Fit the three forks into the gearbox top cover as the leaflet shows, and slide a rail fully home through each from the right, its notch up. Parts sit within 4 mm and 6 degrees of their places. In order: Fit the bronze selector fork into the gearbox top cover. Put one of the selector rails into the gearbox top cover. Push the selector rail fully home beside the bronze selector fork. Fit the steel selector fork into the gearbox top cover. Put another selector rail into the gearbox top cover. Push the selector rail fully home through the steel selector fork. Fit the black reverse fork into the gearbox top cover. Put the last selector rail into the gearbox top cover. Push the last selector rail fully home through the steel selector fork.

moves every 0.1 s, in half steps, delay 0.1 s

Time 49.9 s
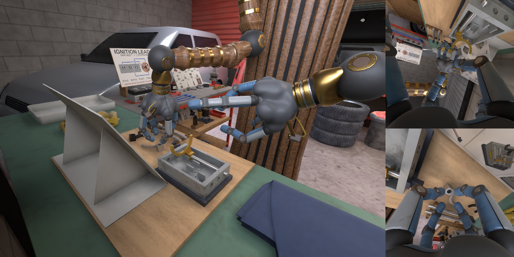C525 R470578400488598517443480579040t500471679i529500679m500530679r470500679e560495451 L523544363429548552509579440039t500529678i646500657m500471679r354500657e647442301

hold
hold
hold
hold
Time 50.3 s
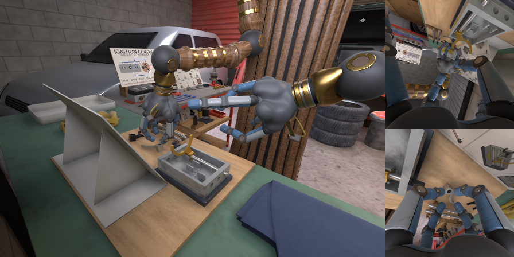C525 R469578399486597519443476579040t500471679i529500679m500530679r470500679e560495451 L522544363430548552509579439039t500529678i646500657m500471679r354500657e647442301

R500514500503500493500
R498530500508500487500
R493540507508500489500
R492542511503500493500
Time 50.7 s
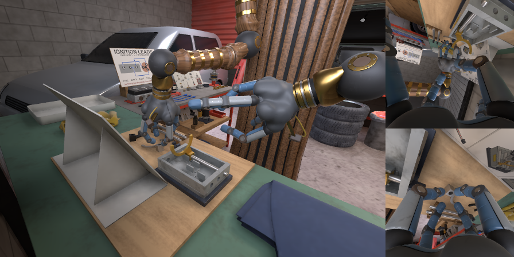C525 R470581399490597523442476578040t500471679i529500679m500530679r470500679e554497451 L523544363429548552509579439039t500529678i646500657m500471679r354500657e647442301

R496534509501500496500
R500522508
R503512505
hold
